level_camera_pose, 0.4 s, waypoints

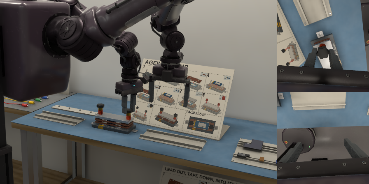R 115 346 1155, 0 100 0, 94 0 -34, 110. L -23 457 1378, 0 100 0, -74 0 -67, 31. Base. Camera 549, 1 27 96, 100 -4 0
R529587539500600500594500466110 L494614595500600500426500433031 B500500500

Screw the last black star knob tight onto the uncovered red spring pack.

R529587539500600500594500465110 L494614594500600499400500506023
